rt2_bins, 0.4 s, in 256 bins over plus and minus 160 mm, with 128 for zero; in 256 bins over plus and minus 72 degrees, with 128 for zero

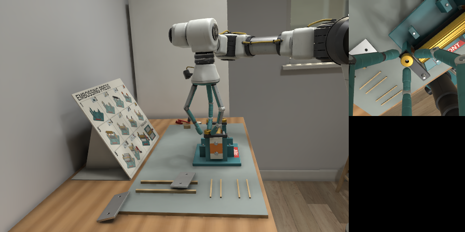R 452 -162 122, 0 0 -100, -99 -15 0, 30, tips 0 -21 200, 18 10 199, -18 10 199. Base. Camera 556 721 379, -1 -97 -23, -100 2 -6

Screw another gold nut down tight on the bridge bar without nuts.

0 128 128 128 128 128 219 212 128 128 128 128 128 128 128 128 128 128 128 128
